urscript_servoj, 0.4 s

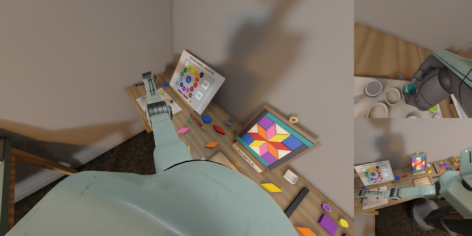R joints -47 58 27 -9 -50 15, 646 602 36, 0 0 -100, 81 59 0, 12, tips 19 35 148, 20 79 150, 8 54 76, -14 52 67. Torso joints 576. Base. Camera 92 36 765, 49 29 -82, 51 -86 0
servoj([-0.8222, 1.0152, 0.4797, -0.1523, -0.8661, 0.2583])
rq_move(228)
set_thumb([0.019, 0.035, 0.148])
set_index([0.020, 0.079, 0.150])
set_middle([0.008, 0.054, 0.076])
set_ring([-0.014, 0.052, 0.067])
set_torso([0.576])
set_base([0.000, 0.000, 0.0000])

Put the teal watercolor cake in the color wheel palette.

servoj([-0.8214, 1.0132, 0.4665, -0.1538, -0.8498, 0.2613])
rq_move(255)
set_thumb([0.020, 0.041, 0.147])
set_index([0.021, 0.073, 0.149])
set_base([0.000, 0.000, -0.0003])
